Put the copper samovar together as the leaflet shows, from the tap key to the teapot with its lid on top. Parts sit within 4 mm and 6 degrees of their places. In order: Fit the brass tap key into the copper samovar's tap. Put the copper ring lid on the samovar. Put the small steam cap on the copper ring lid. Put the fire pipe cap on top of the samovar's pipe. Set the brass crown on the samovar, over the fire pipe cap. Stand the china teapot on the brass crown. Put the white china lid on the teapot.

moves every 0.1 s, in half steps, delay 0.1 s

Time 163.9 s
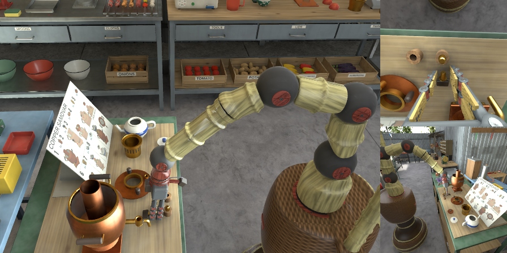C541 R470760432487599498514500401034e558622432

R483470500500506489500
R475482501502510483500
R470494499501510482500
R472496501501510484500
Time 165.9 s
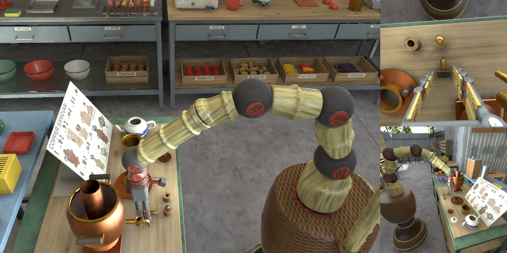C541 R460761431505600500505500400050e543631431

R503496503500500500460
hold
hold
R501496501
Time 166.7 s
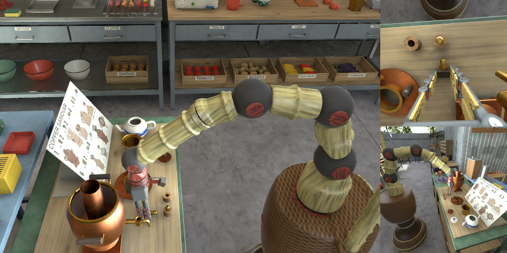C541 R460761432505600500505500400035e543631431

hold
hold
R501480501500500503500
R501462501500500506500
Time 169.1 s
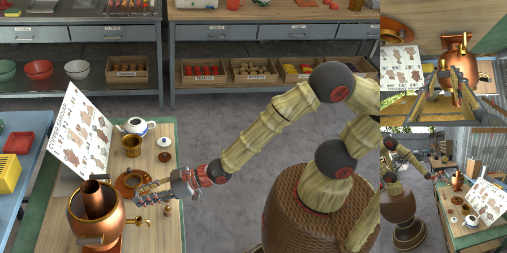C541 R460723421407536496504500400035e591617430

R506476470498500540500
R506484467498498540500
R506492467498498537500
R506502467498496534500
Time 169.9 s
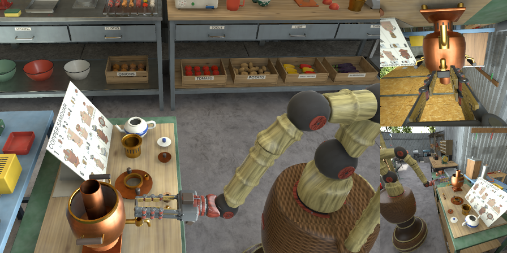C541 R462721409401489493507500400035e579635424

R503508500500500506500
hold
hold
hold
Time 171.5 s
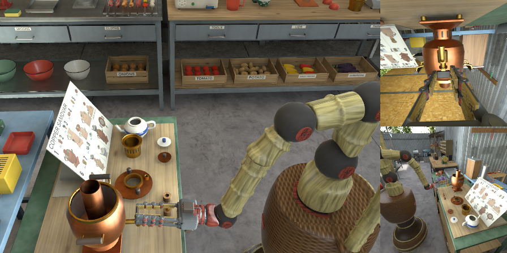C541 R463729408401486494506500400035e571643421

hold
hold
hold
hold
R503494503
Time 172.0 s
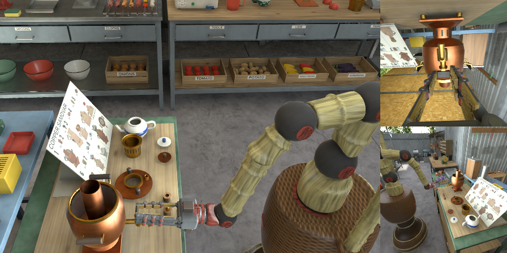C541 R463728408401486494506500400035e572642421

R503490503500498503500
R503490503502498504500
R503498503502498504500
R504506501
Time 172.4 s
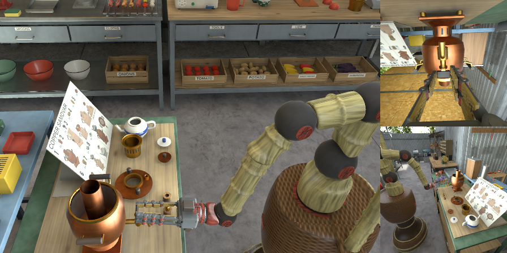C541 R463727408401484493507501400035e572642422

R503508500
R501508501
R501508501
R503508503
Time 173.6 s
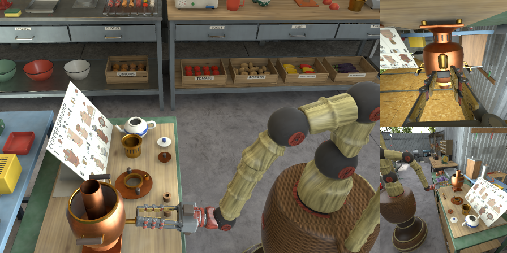C541 R463733408402484493507501400035e567647421

hold
hold
hold
R501496501500500500515
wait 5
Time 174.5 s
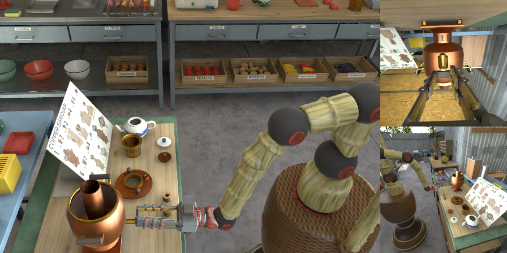C541 R463733408402484493507501400037e568646421

hold
hold
hold
hold
R509476503500500500540
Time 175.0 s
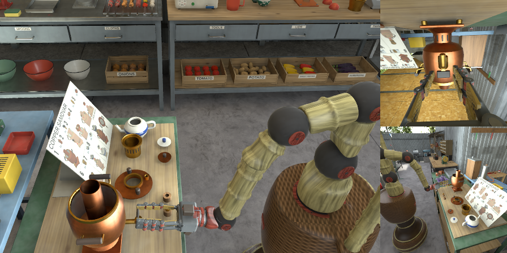C541 R463733408402484493507501400050e568646421

R516452504499500499540
R522436512500502489540
R522440524501502476540
R518452542502504469539
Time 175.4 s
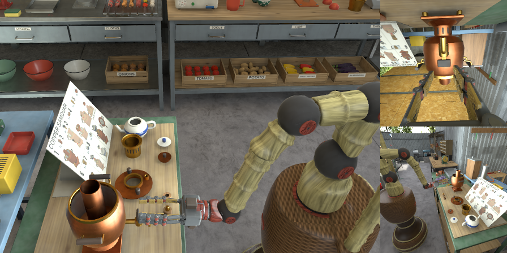C541 R466724409401490493507501400056e573638422

R511470558502506463500
R504486565500506462500
R499494565500506462500
R497504564499506463500
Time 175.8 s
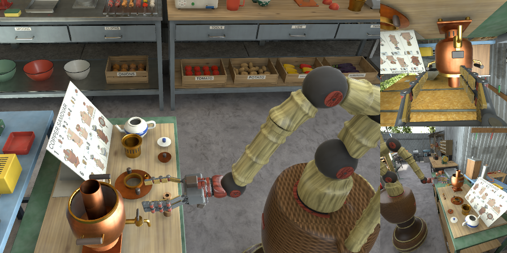C541 R468719421401516496504500400090e587619428

R493506562499508463500
R490510560499508463500
R487512557499510463500
R487516557499510463500
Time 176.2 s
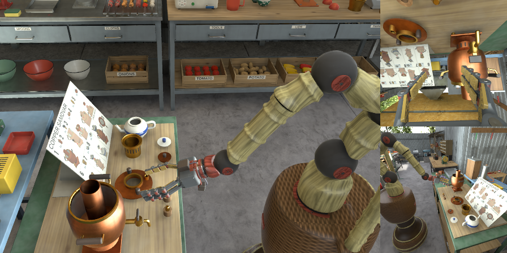C541 R465721433409541501499500400092e591610432

R484516554499510463500
R484518551499510463500
R484518551498510465500
R483520550496510463500
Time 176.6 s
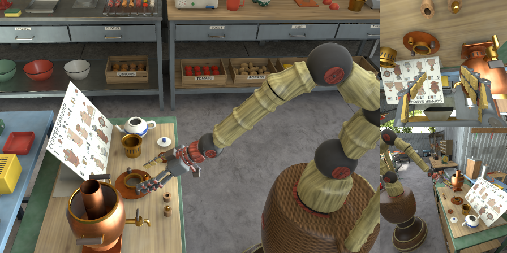C541 R462726444423563506492500400092e588606434

R480522550496508463500
R477526550495508465500
R479528551495512465500
R480526547494518469500
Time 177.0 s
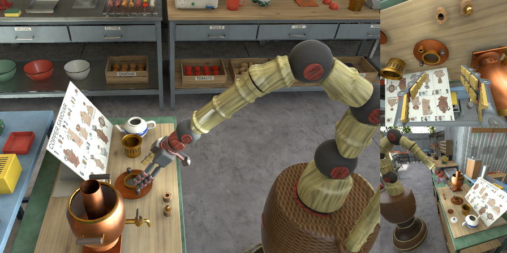C541 R457731454442581508486499401092e577606437

R483522539492524473500
R485520530492528479500
R487518526494528483500
R488520522495524485500
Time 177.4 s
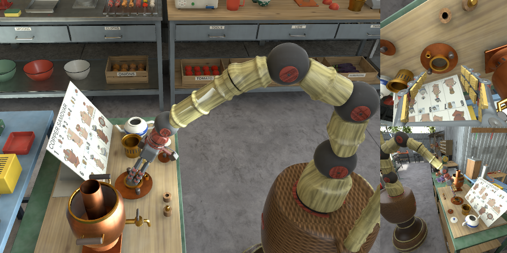C541 R453737462460591511469498405092e564610440

R488520519497520486500
R489520514498514487500
R493518510497508489500
R499510504
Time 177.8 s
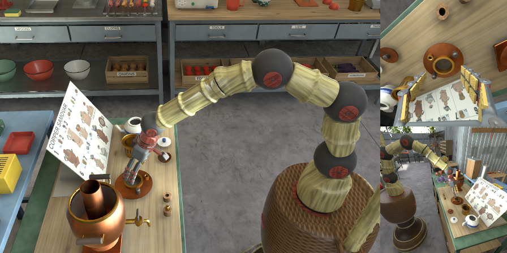C541 R450742465472595513457499410092e555615442

R500500503
Re479494502
hold
hold
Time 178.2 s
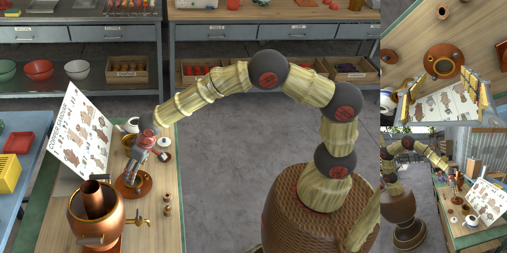C541 R450743466473595512456499410092e553616443

R497518500501500499500
R492538503
R489550503
R487546507500500500500
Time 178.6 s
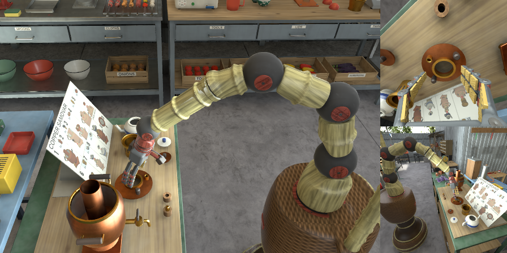C541 R448748466474596513456500410092e550618443

R492536506
R496526504
R499510501
hold
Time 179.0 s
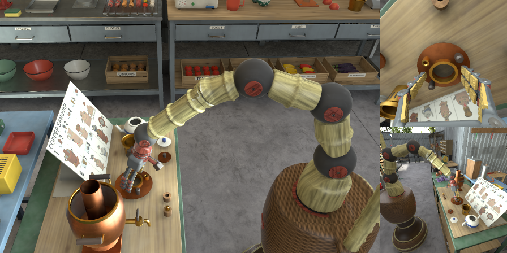C541 R446756467474596513456500410092e545623444

R501496501
hold
R501496501500500500460
R501496501500500500460
R501496501500500500460
hold
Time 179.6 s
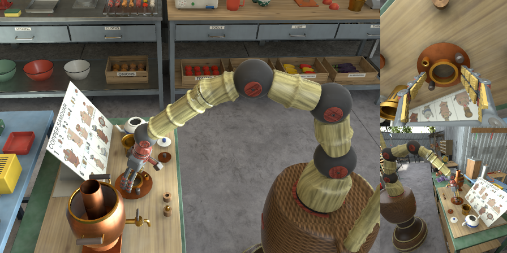C541 R446756467474596513456500410092e545624444

R503496500500500500460
R503496500500500500460
R503498500500500500460
R501498501500500500490
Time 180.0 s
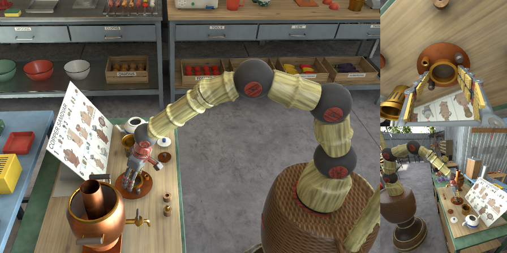C541 R446756467474596513456500410075e545624444

R501498501500500500490
R501498501500500500490
hold
hold
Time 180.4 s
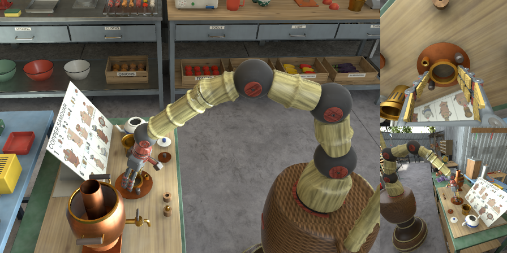C541 R446756467474596513456501410075e544624444

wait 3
R501478499
R503456497
R503426497500504503500
R506408497501506501500
R506394494500508500500
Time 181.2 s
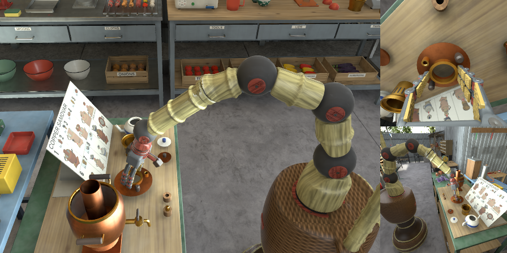C541 R446749466474596513455500411075e548620443

R508388488499508499500
R510388484500508500500
R511386480500508500500
R515390473500510500500
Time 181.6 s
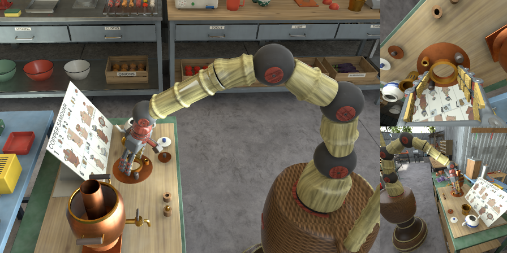C541 R447727464474595515450500413075e556610441

R513390466500510500500
R515394459499510499500
R511396450499510499500
R508404442500510500500
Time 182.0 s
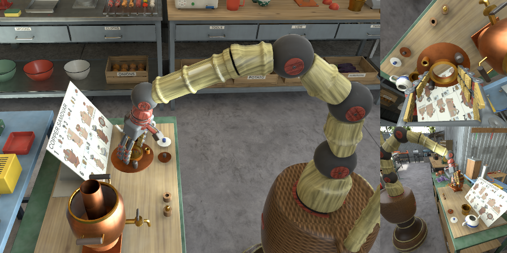C541 R450705457475595517444500417075e565601437

R504410435500510500500
R498416426500510500500
R489422418499510499500
R478436413499510499500
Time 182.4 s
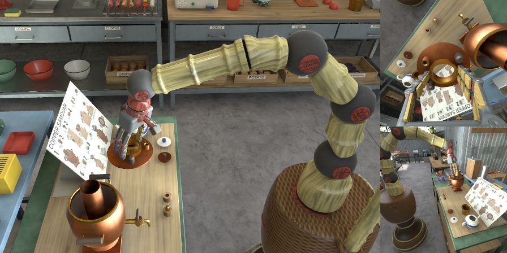C541 R451687444477595519438500421075e569597432

R467448410500510500500
R457464409500508500500
R448474409499508501500
R443488418499508501500
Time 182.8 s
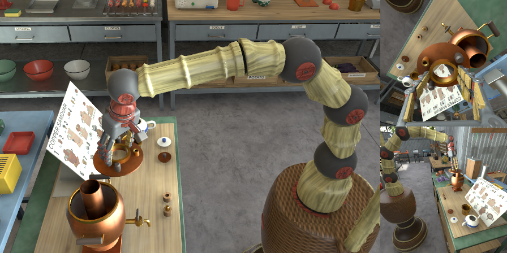C541 R444676425479596520433501426075e562599424

R442496431499506501500
R449508446499504501500
R458514460499504501500
R474518475
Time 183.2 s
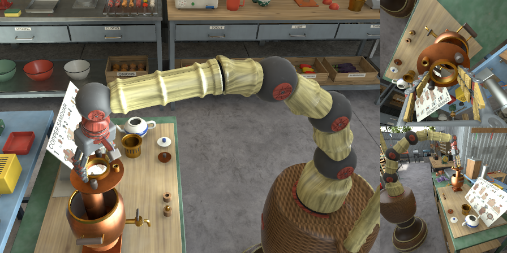C541 R432676409480596521429501429075e549608417

R487518488500502503500
R499510499
R503500503
hold
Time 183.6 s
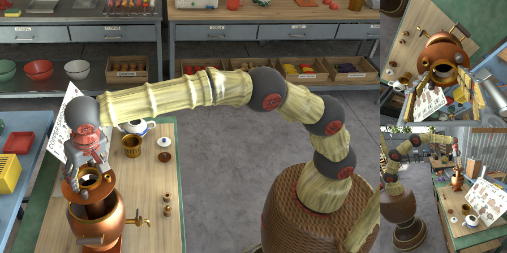C541 R427681405480596521428500431075e545612414

hold
hold
hold
hold
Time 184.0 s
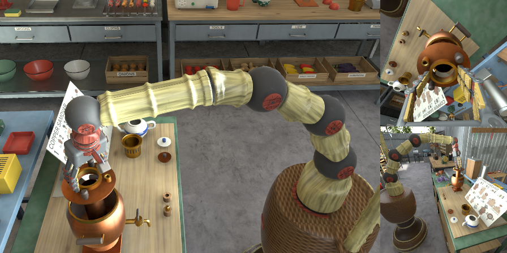C541 R427681405480596521428500430075e544612414

hold
R504496504
hold
hold
hold
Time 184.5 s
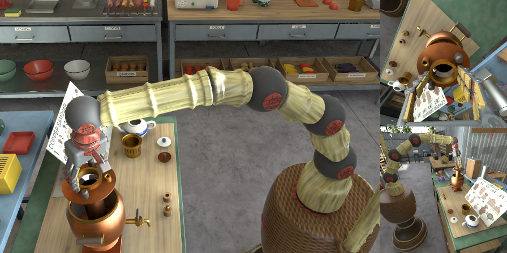C541 R427681406480596521428500430075e544612415

hold
R501500501499500499500
R500506503
R500510503
R501508501
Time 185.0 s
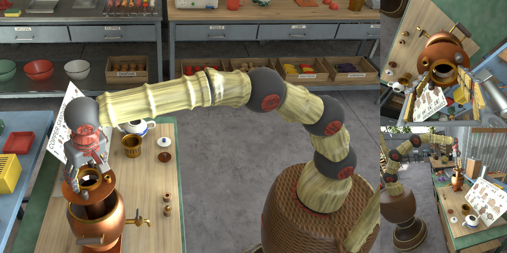C541 R427682406481596521428500431075e544613415

R504504501
R504504501
R504506501
R503508503
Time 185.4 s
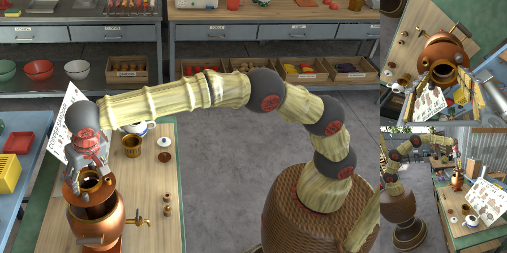C541 R427684406480596521428500430075e544613415

R503508503
R503506503
R504506501
R504506501
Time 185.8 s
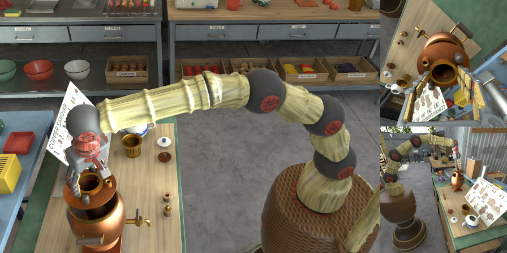C541 R427687406480596521428500430075e543613415

R503506503
R503506503
R503508503
R504508501
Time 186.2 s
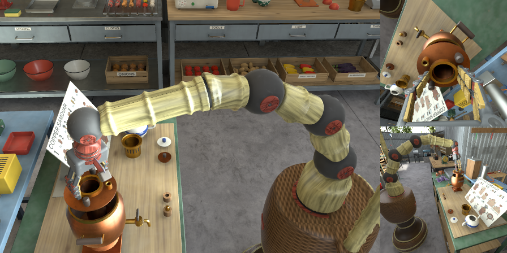C541 R427689406480596521428500430075e543614415

R504506501
R504506501
R503506503
R501508501
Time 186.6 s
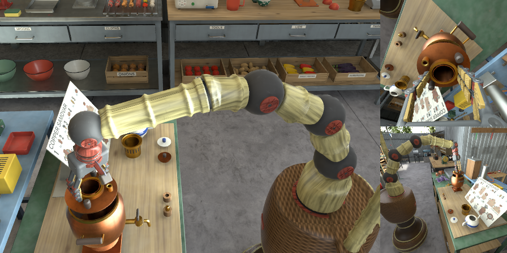C541 R427692406480596521428500431075e543614414

R501508501
R503508503
R503506503
R504504501
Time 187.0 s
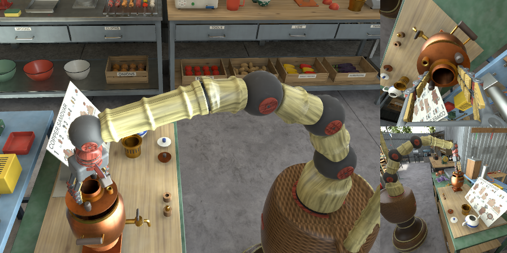C541 R427695406480596521428500430075e543615414

R504506501
R503506503
R503506503
R503506503
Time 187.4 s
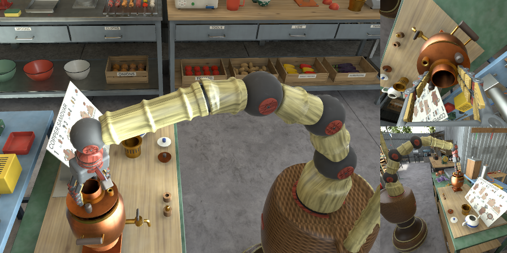C541 R427697406480596521428500430075e543615414

R504508501
R504508501
R504506501
R503506503
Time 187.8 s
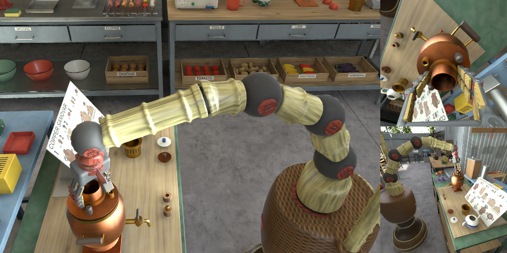C541 R427699406480596521428500430075e542616414

R503506503
R503508503
R501506501
R503506503
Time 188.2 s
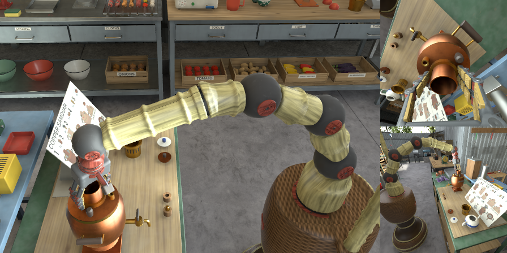C541 R427702406480596520428500430075e542616414

hold
R503496503
hold
hold
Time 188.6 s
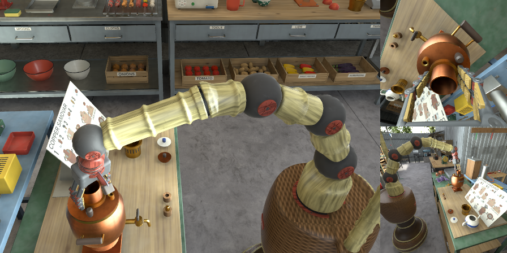C541 R427702406480596521428500430075e542616414

hold
hold
hold
R504498501500500500517
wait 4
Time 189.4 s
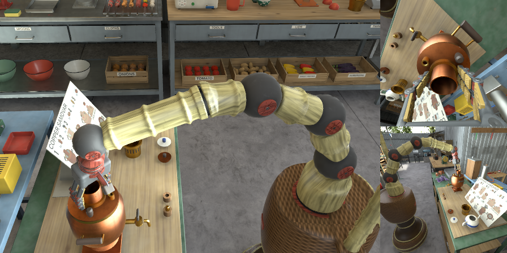C541 R427702406480596520428500430075e542616414

R501496501
hold
hold
hold
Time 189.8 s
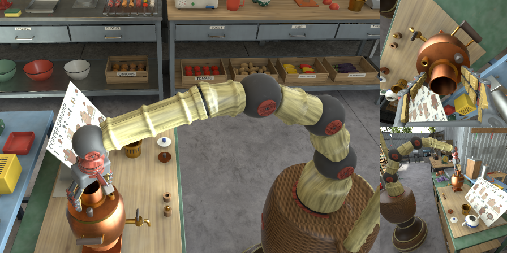C541 R427702406480596521428500430092e542616414

hold
R507476498
R511454494
R515432487500500500500
R518426487
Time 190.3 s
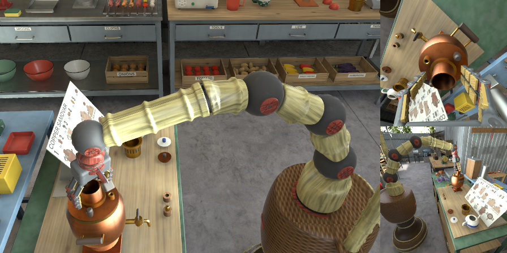C541 R428696404480596521428500430092e543615414

R515426487
R512438490
R510464496
R506484500
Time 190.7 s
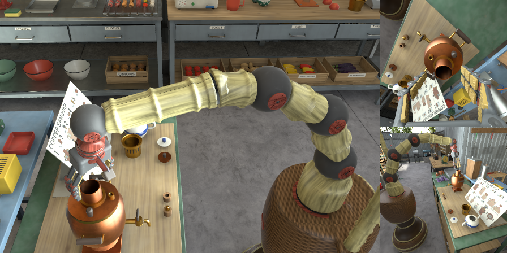C541 R431683402480596521428500430092e546611413

hold
hold
R513478501500492500460
R528464502500484500460
